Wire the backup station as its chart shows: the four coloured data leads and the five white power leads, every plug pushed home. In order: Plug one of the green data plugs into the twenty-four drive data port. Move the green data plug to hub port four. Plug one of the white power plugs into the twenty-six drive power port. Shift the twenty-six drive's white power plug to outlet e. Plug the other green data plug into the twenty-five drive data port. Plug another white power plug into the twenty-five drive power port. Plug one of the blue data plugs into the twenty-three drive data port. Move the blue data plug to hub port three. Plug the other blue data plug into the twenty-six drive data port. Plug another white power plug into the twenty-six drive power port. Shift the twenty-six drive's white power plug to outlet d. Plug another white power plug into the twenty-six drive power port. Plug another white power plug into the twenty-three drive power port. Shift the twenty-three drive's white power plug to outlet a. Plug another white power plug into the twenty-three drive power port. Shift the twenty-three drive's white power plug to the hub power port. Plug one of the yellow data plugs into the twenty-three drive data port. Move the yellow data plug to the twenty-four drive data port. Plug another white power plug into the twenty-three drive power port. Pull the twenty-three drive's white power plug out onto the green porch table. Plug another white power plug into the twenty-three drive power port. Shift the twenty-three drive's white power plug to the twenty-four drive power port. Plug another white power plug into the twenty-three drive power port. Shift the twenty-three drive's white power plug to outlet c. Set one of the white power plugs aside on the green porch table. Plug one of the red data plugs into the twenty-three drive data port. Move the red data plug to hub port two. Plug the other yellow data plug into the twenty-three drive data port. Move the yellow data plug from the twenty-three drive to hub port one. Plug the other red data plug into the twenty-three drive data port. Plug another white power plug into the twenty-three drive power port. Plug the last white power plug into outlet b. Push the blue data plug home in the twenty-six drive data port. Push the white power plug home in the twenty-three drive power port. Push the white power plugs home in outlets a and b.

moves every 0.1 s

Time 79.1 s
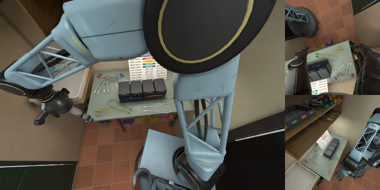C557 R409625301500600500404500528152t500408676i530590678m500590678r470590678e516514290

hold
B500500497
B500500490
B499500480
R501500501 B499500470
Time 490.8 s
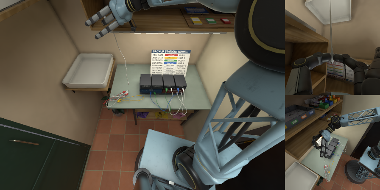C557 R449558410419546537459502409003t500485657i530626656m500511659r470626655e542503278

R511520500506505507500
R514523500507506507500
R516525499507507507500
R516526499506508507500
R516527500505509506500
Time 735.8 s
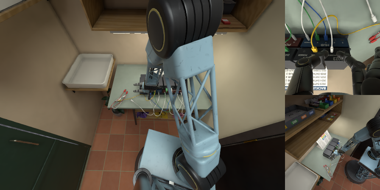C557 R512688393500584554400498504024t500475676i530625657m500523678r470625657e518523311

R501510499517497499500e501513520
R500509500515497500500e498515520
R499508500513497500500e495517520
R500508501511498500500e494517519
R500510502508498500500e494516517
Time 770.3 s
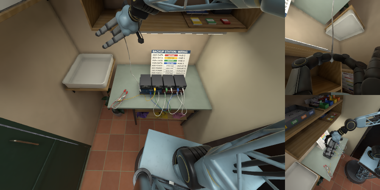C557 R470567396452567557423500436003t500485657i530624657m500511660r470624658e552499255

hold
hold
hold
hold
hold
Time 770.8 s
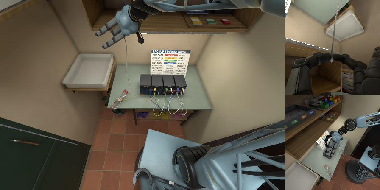C557 R470567396452567557423500436003t500485657i530624657m500511660r470624658e552499255

hold
hold
hold
hold
hold
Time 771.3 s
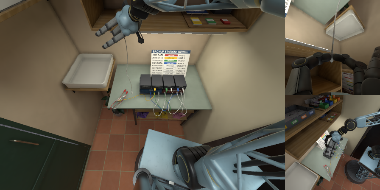C557 R470567396452567557423500436003t500485657i530624657m500511660r470624658e552499255

hold
hold
hold
hold
hold
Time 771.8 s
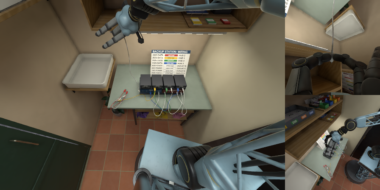C557 R470567396452567557423500436003t500485657i530624657m500511660r470624658e552499255

hold
hold
hold
hold
hold
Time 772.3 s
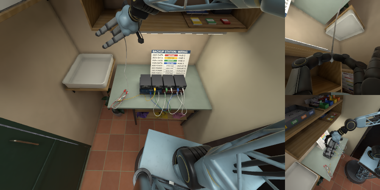C557 R470567396452567557423500436003t500485657i530624657m500511660r470624658e552499255

hold
hold
hold
hold
hold
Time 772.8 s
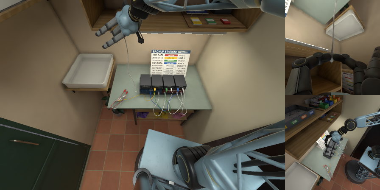C557 R470567396452567557423500436003t500485657i530624657m500511660r470624658e552499255

hold
hold
hold
hold
hold
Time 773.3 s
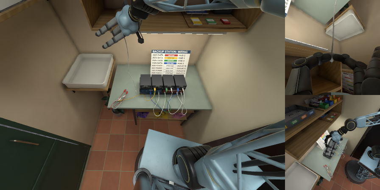C557 R470567396452567557423500436003t500485657i530624657m500511660r470624658e552499255

hold
hold
hold
hold
hold
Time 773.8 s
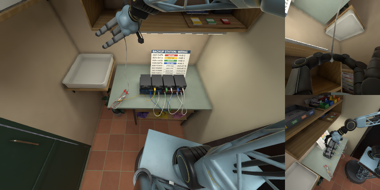C557 R470567396452567557423500436003t500485657i530624657m500511660r470624658e552499255

hold
hold
hold
hold
hold
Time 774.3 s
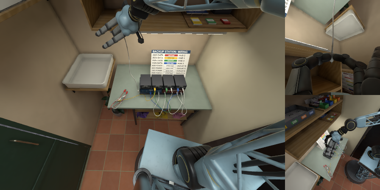C557 R470567396452567557423500436003t500485657i530624657m500511660r470624658e552499255

hold
hold
hold
R500504500501500500500
R500509501
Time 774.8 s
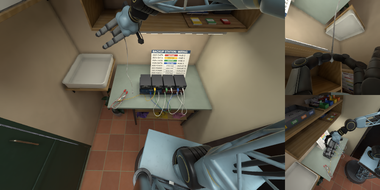C557 R470568396452566558423500436003t500485657i530624657m500511660r470624658e552499255

R499514501501499500500
R499518502501498500500
R499521502501498500500
R499522502501499500500
R499524501501499500500
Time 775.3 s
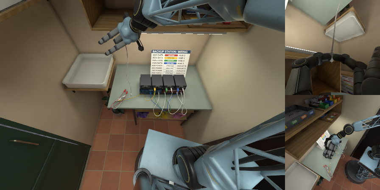C557 R470577397451566558424501435003t500485657i530624657m500511660r470624658e551499258

R499524500
R500524500
R501523500
R501524500
R501524500499501500500
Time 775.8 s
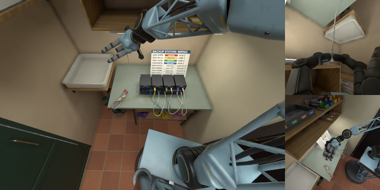C557 R470591398451565558425502434003t500485657i530624657m500511660r470624658e551500263

R500524499499502500500
R500523499499502500500
R501522499499502500500
R503522497498502500500
R509525491496504501500
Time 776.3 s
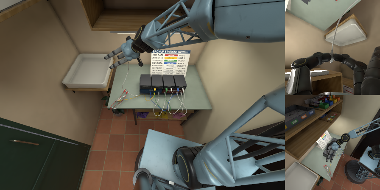C557 R470602397453567558422500437003t500485657i530624657m500511660r470624658e550501268

R516528482493505501500
R523532478489507502500
R526535477486508501500
R526539479485508500500
R525540481484508499500
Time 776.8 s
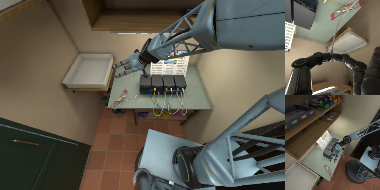C557 R482621386459577549415486449003t500485657i530624657m500511660r470624658e551500267

R525541484484508499500
R524542487485508498500
R522544488486507497500
R521545489486507496500e490507527
R521546491486507495500e488508530
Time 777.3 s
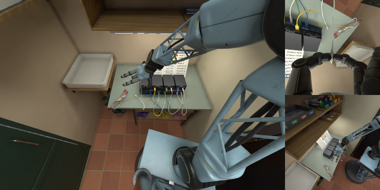C557 R494643379467589532408479466003t500485657i530624657m500511660r470624658e549503278

R519546493487507495500e487510533
R519546495488507495500e486513535
R519547497489507494500
R518547500489507494500
R518547502489508494500
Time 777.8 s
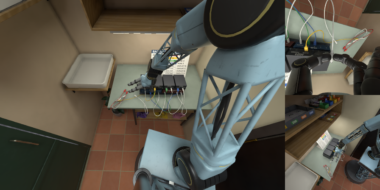C557 R504668378479596516403482482003t500485657i530624657m500511660r470624658e542510296

R518547506490508494500
R518546508491508493500
R515543511491508494500
R513539514492508495500e477529537
R509532518494506496500
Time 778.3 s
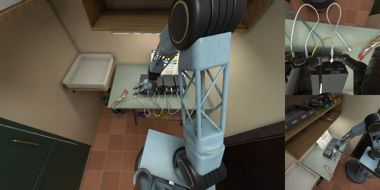C557 R512690383489599502401489499003t500485657i530624657m500511660r470624658e532524317

R505525520497504497500
R502518519499503498500
R501512515
R500506509500500500500
hold
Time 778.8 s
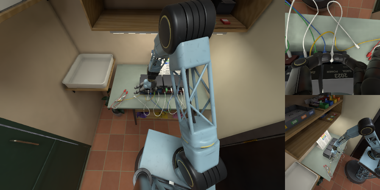C557 R512697390492600500400492502003t500485657i530624657m500511660r470624658e528532327

hold
hold
hold
hold
hold
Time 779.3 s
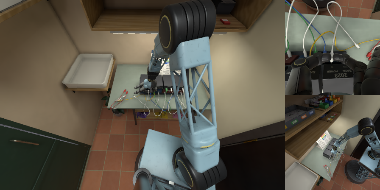C557 R512697390492600500400492502003t500485657i530624657m500511660r470624658e528532327

hold
R500502508
R499503515
R499503513
hold
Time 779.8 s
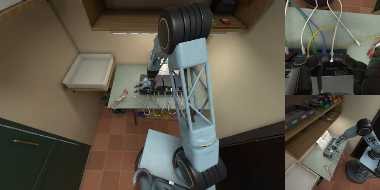C557 R512698394492600500400492502003t500485657i530624657m500511660r470624658e527535329

hold
hold
hold
R500500500
R500499501499500501500
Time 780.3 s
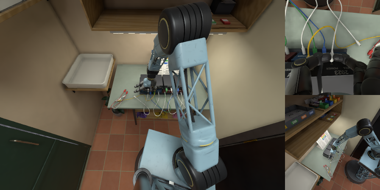C557 R512698395491600500400491502003t500485657i530624657m500511660r470624658e527535330

R500499502498499501500
R500500504
R499500505499500500500
R499500505
R500500506
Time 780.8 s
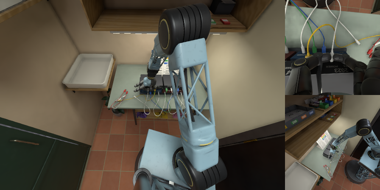C557 R512698396491600498400491502003t500485657i530624657m500511660r470624658e528536331

R500501506i500502498r500502498
R500500507
R500501508
R500501509r500503497
R500501510i500502498
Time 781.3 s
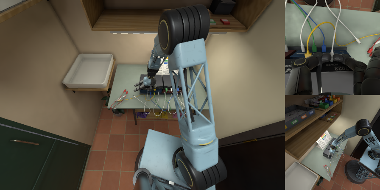C557 R512698398491600498400491502003t500485657i530625657m500511660r470624657e528536332

R500501509
hold
hold
R500500506
R500500504
R500501502
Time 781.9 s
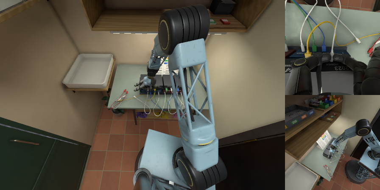C557 R512698398491600498400491502003t500485657i530625657m500511660r470625657e528536332

R500501501
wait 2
Rt500512493m500480488r500502498
Rt500503499i500501500m500495498r500501500
R500501500t500499500i500501500m500500501
Rm500501500
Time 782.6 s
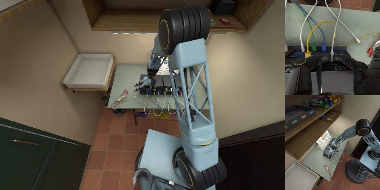C557 R512698398491600499400491502004t500484658i530625657m500511660r470624657e528536332

Rt500499500r500500501
Rt500499500i500499501m500501500r500501500
Rt500496500m500504500r500499501
Rt500491500m500510500
R500500500t500489501m500512500
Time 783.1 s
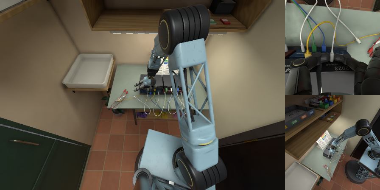C557 R512698398491600498400491502012t500480657i530625657m500515660r470624657e528536332

Rt500494500m500507500r500501500
Rt500499500
hold
Rm500499500
Rt500500501
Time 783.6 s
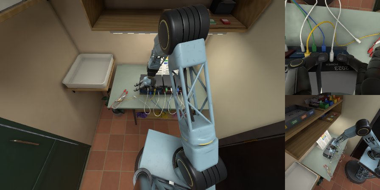C557 R512698398491600498400491502023t500476657i530625657m500522660r470624657e528536332

Rt500500501
R501497499
R501494498
R501488497
R502483496
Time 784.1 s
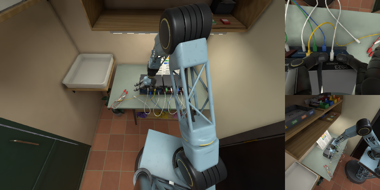C557 R512695397491600498400491502023t500476658i530625657m500522660r470624658e528535330

R502476495e501486484
R502476495e500486483
R501484497
R501495499
hold
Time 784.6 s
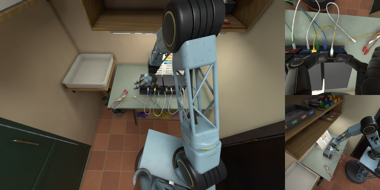C557 R513687395491600498400491502023t500476658i530625657m500522660r470624658e529529324

hold
Rt500499501m500501501
Rt500489510m500511510
Rt500467520m500534519
Rt500449519m500555518
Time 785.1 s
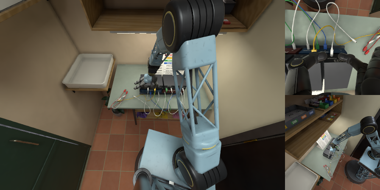C557 R513687395491600498400491502044t500466668i530625657m500533670r470624658e529529324

Rt500445509m500552509
Rt500458500
Rm500519497
Rt500489497m500509498
hold
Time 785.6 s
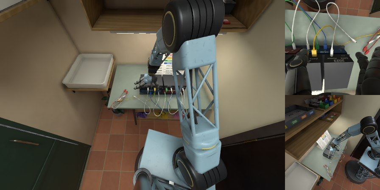C557 R513687395491600498400491502152t500409677i530625657m500589679r470624658e529529324

Rt500501498m500500499
Rt500507501m500486504
Rt500528509m500480506
Rt500530508m500480505
Rt500528507m500480504
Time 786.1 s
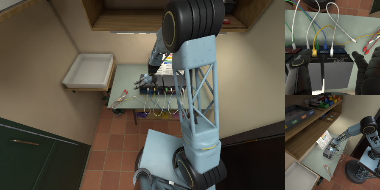C557 R513687395491600498400491502123t500427682i530625657m500573683r470624658e529529324

Rt500516503m500480503
Rt500511501m500480502
Rt500508500m500481501
Rt500507499m500486499
Rt500509498m500490498
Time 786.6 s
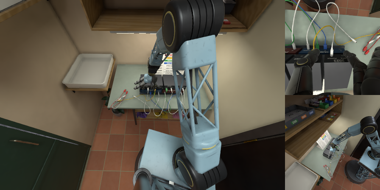C557 R513687395491600498400491502076t500446685i530625657m500545686r470624658e529529324

Rt500510497m500493498
Rt500511497m500493498
Rt500512496m500493497
R500500499501500500500t500523494m500481495
R500499497505500499500t500517494m500487495
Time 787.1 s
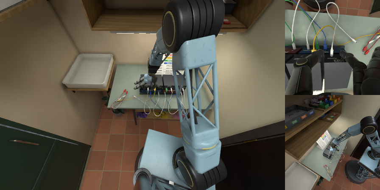C557 R513687395491600498400491502045t500463680i530625657m500532681r470624658e529529324

R500498495509501499500t500512496
R499496493514501499500
R500497492517501498500
R499499491519501498500
R499502491521501498500
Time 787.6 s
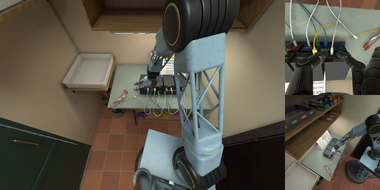C557 R512686393493597522400493501025t500475676i530625657m500523678r470624658e527523315

R500505495521501498500
R500507498521500498500
R499510500520499498500
R499510500519499498500
R499509501517499498500
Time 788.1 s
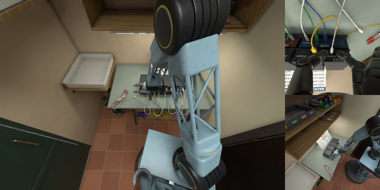C557 R512689392496584554400496500025t500475676i530625657m500523678r470624658e522524314

R499508501515499498500
R500509501511500499500e489515515
R500510502508500500500
R501510503
R500509503
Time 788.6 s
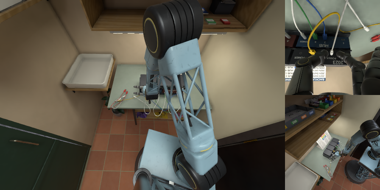C557 R512694394497573568400497499025t500475676i530625657m500523678r470624658e516531321

R500505502
hold
hold
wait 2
R501501500t500503500m500498500
R501501501t500506500m500495500
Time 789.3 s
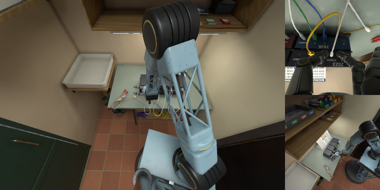C557 R512695394497573568400497498024t500475676i530625657m500523678r470624658e516532322

hold
Rt500505500m500495500
R501500499500500499500t500506500m500495500
Rt500505500m500495500
Rt500506500m500495500
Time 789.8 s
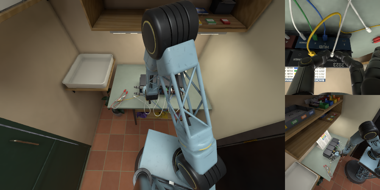C557 R512695394497573568400498498010t500482676i530625657m500516678r470624658e516532322

Rt500500499m500499500
Rt500512495i500498502m500483493r500499501
Rt500523488i500495505m500467481r500495504
Rt500531483i500491508m500456471r500492507
Ri500491507r500491507
Ri500492506r500492506
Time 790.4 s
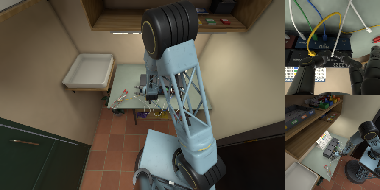C557 R512695395498573568400498498005t500485675i530617664m500513677r470617663e515533322

Ri500492506r500492506
Ri500509493r500509493
Ri500513490r500512490
Ri500510492r500510492
Ri500507494r500507493
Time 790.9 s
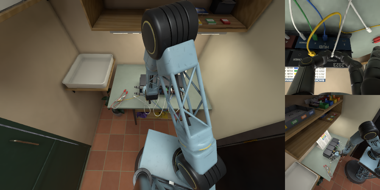C557 R512695395497573568400498498005t500485675i530623659m500513677r470622659e515533322

hold
hold
Rr500505495
hold
hold
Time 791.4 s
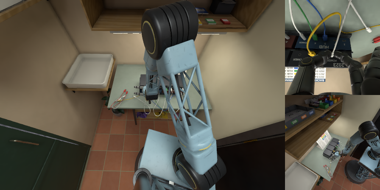C557 R512695395498573568400498498005t500485675i530625657m500513677r470624658e515533322

hold
R500499497
R500499494
R500499491
R500499489
R500499487
